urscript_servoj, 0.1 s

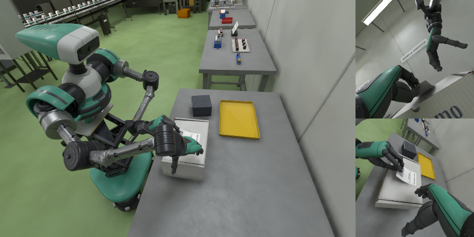R joints 90 35 -37 54 79 -100 -53, 643 -290 168, -5 -9 -99, 40 91 -11, 96, tips 15 -9 124, 21 102 125, 4 102 125, -13 103 122, -28 102 104. L joints 87 -1 -100 90 -28 -95 98, 583 -151 143, 91 0 -42, -42 0 -91, 0, tips 15 -42 123, 24 -54 125, 6 -54 125, -10 -43 56, -22 -42 51. Torso joints 166. Base. Camera 737 -613 684, -21 70 -68, 97 22 -8
servoj([1.5694, 0.6079, -0.6542, 0.9441, 1.3778, -1.7521, -0.9193]) # right
rq_move(1) # right
set_thumb([0.015, -0.009, 0.124]) # right
set_index([0.021, 0.102, 0.125]) # right
set_middle([0.004, 0.102, 0.125]) # right
set_ring([-0.013, 0.103, 0.122]) # right
set_little([-0.028, 0.102, 0.104]) # right
servoj([1.5220, -0.0120, -1.7426, 1.5744, -0.4845, -1.6645, 1.7175]) # left
rq_move(255) # left
set_thumb([0.015, -0.042, 0.123]) # left
set_index([0.024, -0.054, 0.125]) # left
set_middle([0.006, -0.054, 0.125]) # left
set_ring([-0.010, -0.043, 0.056]) # left
set_little([-0.022, -0.042, 0.051]) # left
set_torso([0.166])
set_base([0.000, 0.000, 0.0000])

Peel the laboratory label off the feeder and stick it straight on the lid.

servoj([1.5299, 0.5927, -0.6520, 1.0257, 1.3732, -1.7298, -0.8434]) # right
rq_move(2) # right
set_thumb([0.015, -0.008, 0.124]) # right
set_index([0.021, 0.103, 0.125]) # right
set_ring([-0.013, 0.103, 0.121]) # right
set_thumb([0.014, -0.050, 0.121]) # left
set_index([0.023, -0.050, 0.124]) # left
set_middle([0.006, -0.048, 0.122]) # left
set_little([-0.021, -0.041, 0.051]) # left
set_base([0.000, 0.000, 0.0003])
